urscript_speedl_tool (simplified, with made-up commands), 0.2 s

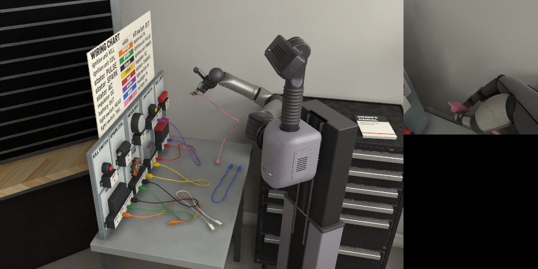R -36 823 1874, -66 75 10, 29 12 95, 3, tips 16 28 105, 13 48 105, 6 38 53, -8 36 47. Base. Camera 1122, 0 49 87, 100 1 0

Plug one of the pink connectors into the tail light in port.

speedl(in_tool([0.044, -0.032, 0.213, -0.01, 0.23, -0.34]), a=5)
rq_move(255)
set_thumb([0.002, 0.023, -0.010])
set_index([0.006, -0.015, -0.007])
set_middle([0.000, 0.000, 0.000])
set_ring([0.000, 0.000, 0.000])
set_base([0.000, 0.000, 0.00])
